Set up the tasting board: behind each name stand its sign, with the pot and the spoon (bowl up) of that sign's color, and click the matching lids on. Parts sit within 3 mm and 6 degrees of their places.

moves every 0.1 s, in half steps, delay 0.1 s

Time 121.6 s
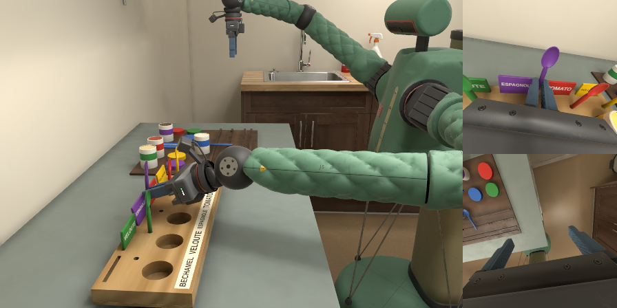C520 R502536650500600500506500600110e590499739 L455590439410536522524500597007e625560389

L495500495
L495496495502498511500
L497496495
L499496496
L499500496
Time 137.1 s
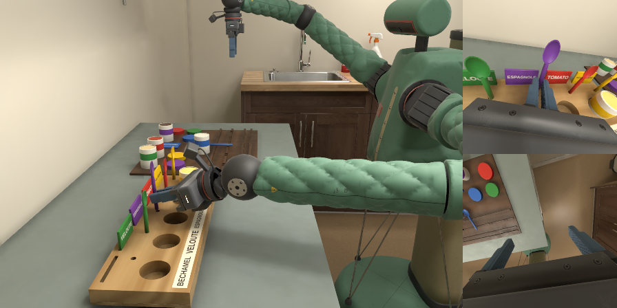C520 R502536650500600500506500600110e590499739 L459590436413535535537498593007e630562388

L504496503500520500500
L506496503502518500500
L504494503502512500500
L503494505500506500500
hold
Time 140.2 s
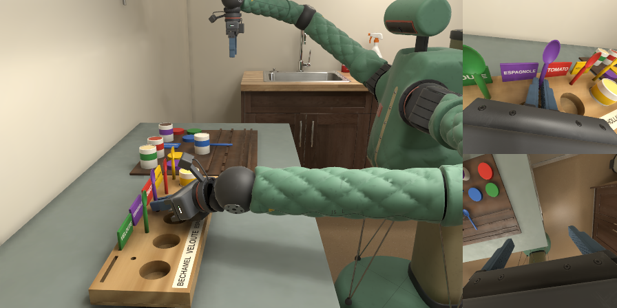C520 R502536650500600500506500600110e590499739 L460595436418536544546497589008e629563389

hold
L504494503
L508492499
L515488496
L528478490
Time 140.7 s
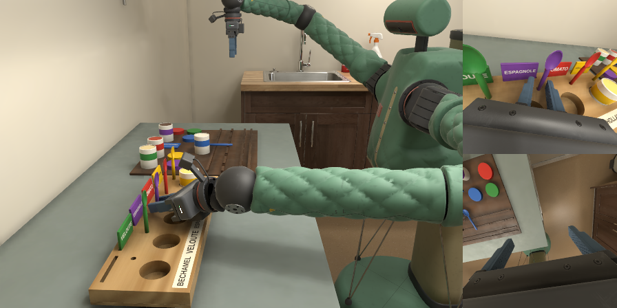C520 R502536650500600500506500600110e590499739 L461594436418536544546498589024e631564388

L539468482498500498500
L551452476497498493500
L556438477498496489540
L550434492496496485540
L537438508495496483540
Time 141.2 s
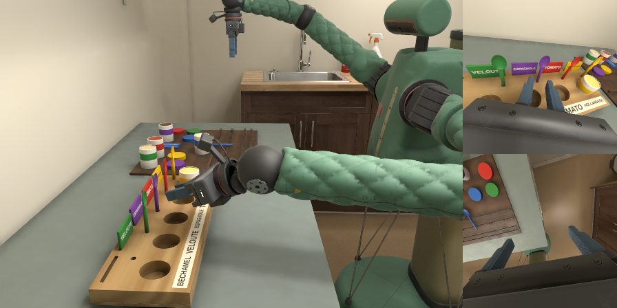C520 R502536650500600500506500600110e590499739 L472583430419541541544496590027e641566387

L518450537495494481528
L504464565495494481500
L490474589493494481500
L482480600493494481500
L479482606495494481500
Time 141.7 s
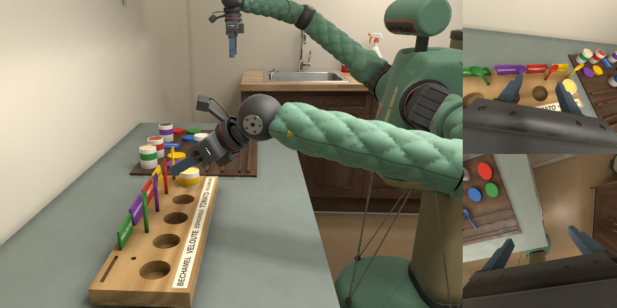C520 R502536650500600500506500600110e590499739 L474573445426557534538494592066e635563388

L481484606495496481500
L481484602495496481500e404452527
L481482604495494481500
L480478608493494483500
L480484608493494481500
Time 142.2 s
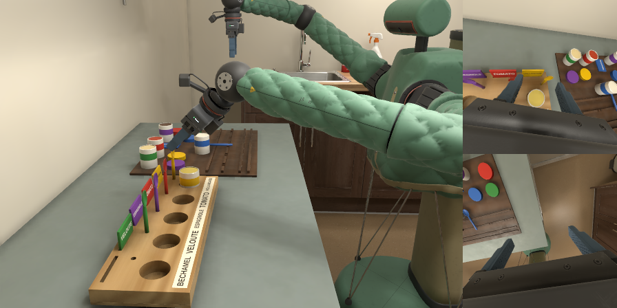C520 R502536650500600500506500600110e590499739 L467569477437573527531492595066e607549395

L479484604495494481500e396444552
L479482604495494481500e397442558
L481482602495494481500e401448563
L483484605495496481500e401448571
L483482607495496483500
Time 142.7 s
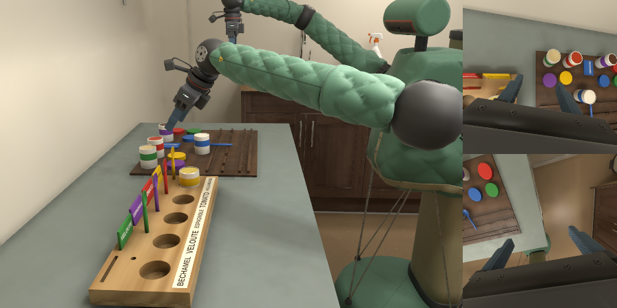C520 R502536650500600500506500600110e590499739 L461566505451585520524492597066e582535411

L481480604495494483500
L481482602493494481500e406456590
L483482607493494481500e407456598
L481482606495494481500e413462601
L481486602495494483500e418468604
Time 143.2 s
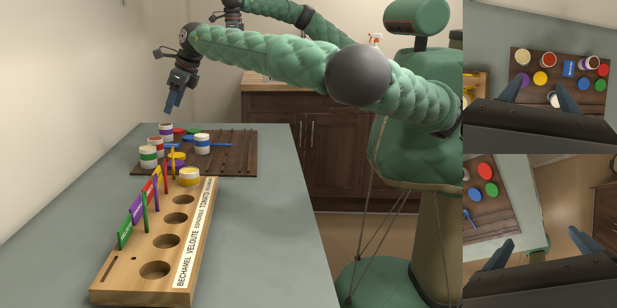C520 R502536650500600500506500600110e590499739 L456562531464592513518494598066e563524429

L480498598495494483500e422476607
L479512594495494483500e426488606
L477530592495496481500e426502610
L475542589495496481500e430514608
L474552583495494483500e432524609
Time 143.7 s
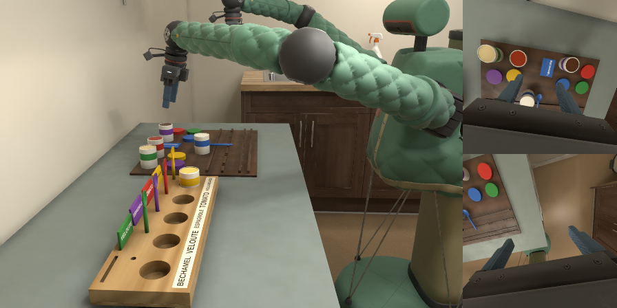C520 R502536650500600500506500600110e590499739 L449566558481598506512496599066e544517455

L475554579495494483500e438530607
L477556577495494483500e442536608
L479552569496494485500e449538601
L485544554498496488500e460536585
L488534535497498491500e473530565
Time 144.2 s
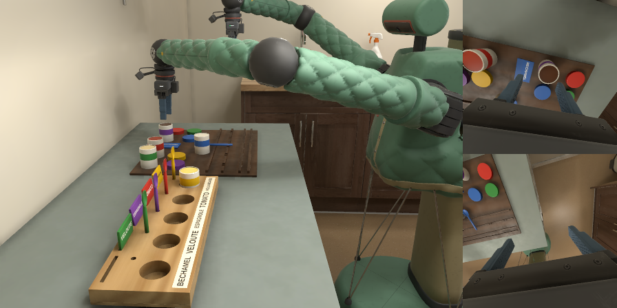C520 R502536650500600500506500600110e590499739 L442582579497600501506499600066e530523482

L495520519e481526543
L499508506e488520524
hold
hold
hold
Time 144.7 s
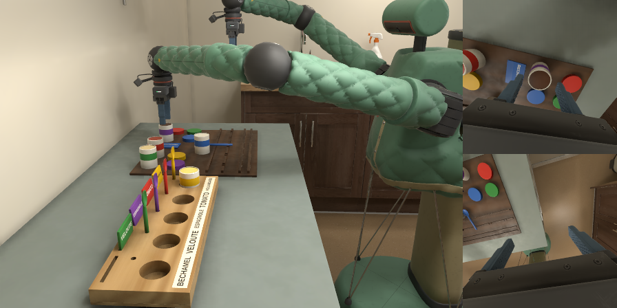C520 R502536650500600500506500600110e590499739 L441586583500600500506500600066e527526489

hold
hold
L503498494
hold
hold
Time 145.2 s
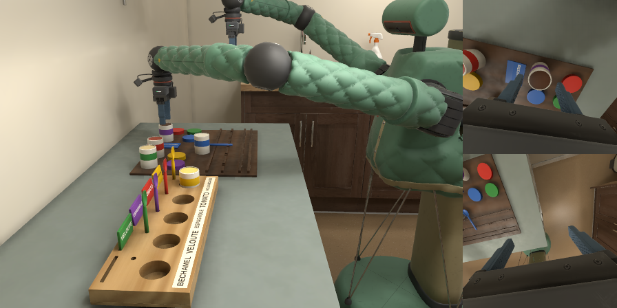C520 R502536650500600500506500600110e590499739 L441586582500600500506500600066e527526488

hold
L502510498
L502522498
L500526498
L500524498
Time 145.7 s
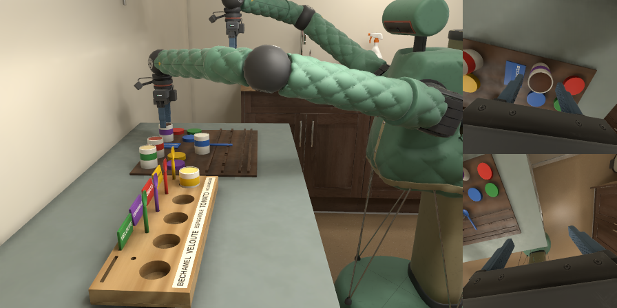C520 R502536650500600500506500600110e590499739 L441591582500600500506500600066e526529488

L502520498
L502514498
L502508498
L502502498
hold
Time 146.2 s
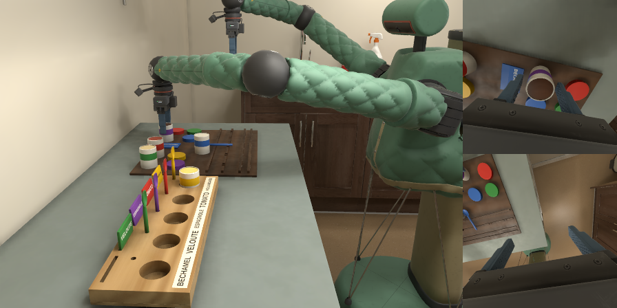C520 R502536650500600500506500600110e590499739 L440595582500600500506500600066e526531488

L502498498500500500480
hold
hold
hold
L503496496
L503490496
